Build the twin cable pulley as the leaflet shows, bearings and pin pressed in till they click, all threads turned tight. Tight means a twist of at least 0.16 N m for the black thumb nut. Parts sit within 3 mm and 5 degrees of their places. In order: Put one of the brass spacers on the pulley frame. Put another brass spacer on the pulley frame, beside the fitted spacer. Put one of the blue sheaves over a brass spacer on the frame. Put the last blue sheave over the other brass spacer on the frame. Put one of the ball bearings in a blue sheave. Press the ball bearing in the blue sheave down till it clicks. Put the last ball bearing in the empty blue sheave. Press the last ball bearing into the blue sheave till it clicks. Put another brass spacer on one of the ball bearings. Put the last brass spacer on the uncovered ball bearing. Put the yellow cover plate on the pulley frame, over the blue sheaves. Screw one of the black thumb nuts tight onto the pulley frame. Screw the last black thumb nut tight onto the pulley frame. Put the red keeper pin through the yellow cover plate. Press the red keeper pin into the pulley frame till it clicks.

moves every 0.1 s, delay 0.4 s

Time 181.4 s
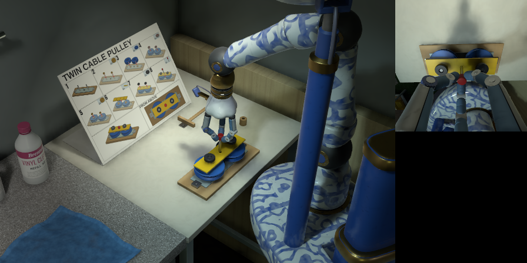C539 R517753554500600500594500534011t500488645i513507646m488507646e581650523

R500501500
R500503500
R500505500
R500506500
R500500500
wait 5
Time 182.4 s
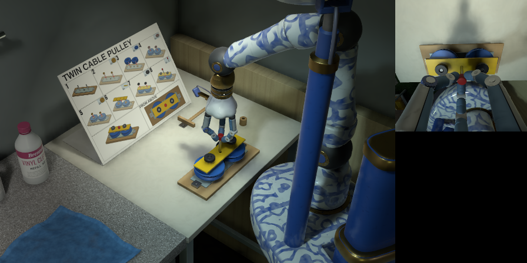C539 R517753554500600500594500534011t500488645i513507646m488507646e581650523

R500494500
R500489500
R501492500
R501497500
hold
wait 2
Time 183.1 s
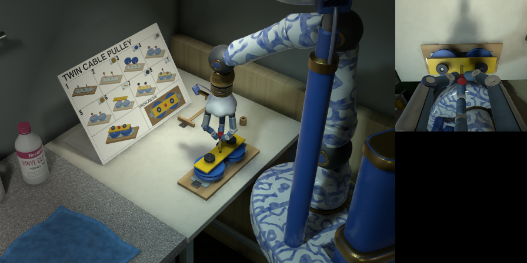C539 R517751554500600500594500534011t500488645i513507646m488507646e582650522

hold
hold
R500501500
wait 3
R500500500
R500502500
R500504500
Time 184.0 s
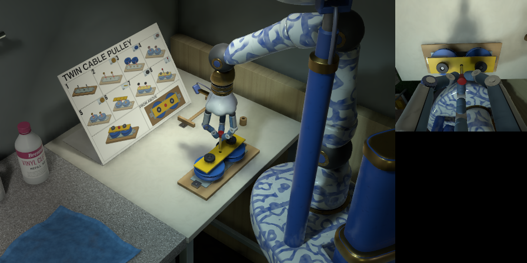C539 R518750554500600500594500534011t500488645i513507646m488507646e582650522

R500504500
R500503500
R500503500
R500503501
R500502501
R500502500
R500504499
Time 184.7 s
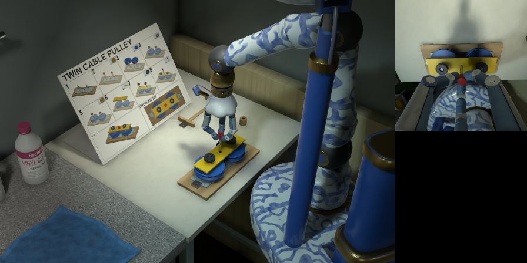C539 R517752554500600500594500534011t500488645i513507646m488507646e581650523

R500506500
R500500500
R500499500
hold
hold
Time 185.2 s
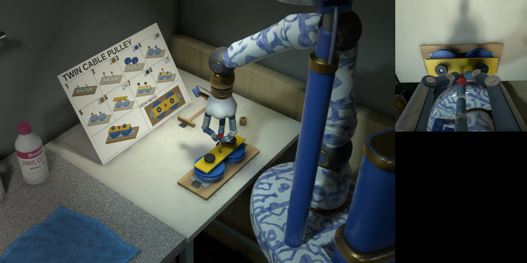C539 R517753554500600500594500534011t500488645i513507646m488507646e580650523

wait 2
R500501500
R500502500
R500504500
R500505500
R500500500
hold
